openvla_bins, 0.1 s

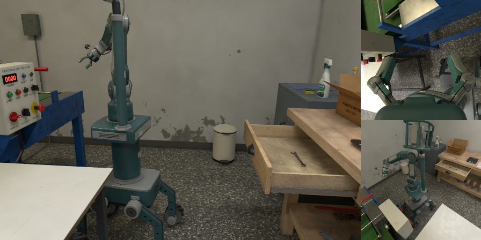R -617 -346 1685, -74 67 -3, 21 27 94, 70. Base. Camera 581, 1 -95 -30

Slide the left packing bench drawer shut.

128 128 128 128 128 128 255 108 130 116
